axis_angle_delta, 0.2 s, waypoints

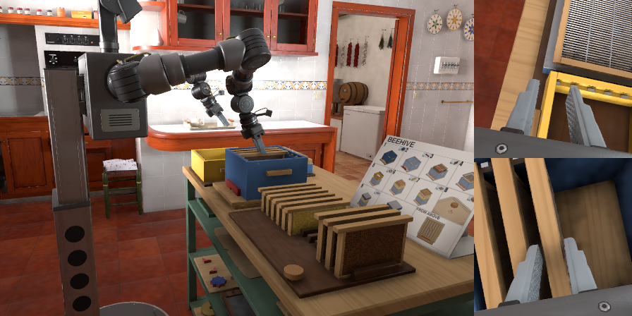R 586 -162 180, 42 -5 -91, -12 -99 0, 25. L 630 267 236, 61 -8 -79, -13 -99 0, 30. Base. Camera -128 -1323 470, 45 86 -23, 89 -46 1

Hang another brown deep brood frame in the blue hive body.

right position: -0.5 -5.6 3.4; rotation: 0.53 -0.85 0.06 0.2; gripper: 3.1
left position: 0.0 0.1 0.0; rotation: 0.38 -0.14 -0.91 0.7
base: 0.0 0.0 -0.1
